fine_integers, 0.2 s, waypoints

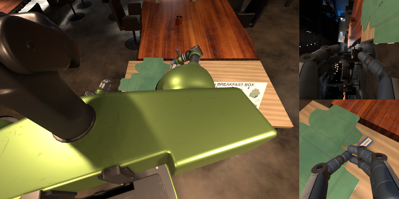R 762 -493 989, 68 15 -72, 27 -96 6, 0, tips 0 -3 144, 12 5 146, -12 5 146. L 767 70 931, 72 -70 -4, -3 3 -100, 34, tips 0 27 145, 12 -25 146, -12 -25 146. Base. Camera -98 -104 1817, 56 -10 -82, -27 -96 -7
76186,-49345,98940,-28358,-4264,-11596,0,0,-321,14389,1151,546,14576,-1152,546,14576,76662,6999,93064,-7550,17876,-17236,3407,0,2655,14549,1151,-2462,14639,-1151,-2463,14640,0,0,0

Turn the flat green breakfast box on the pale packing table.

76148,-49418,96322,-28364,-4260,-11604,0,0,-284,14327,1151,499,14545,-1152,499,14545,76691,6920,90451,-7547,17877,-17230,3401,0,2662,14545,1151,-2496,14647,-1151,-2496,14647,0,0,0
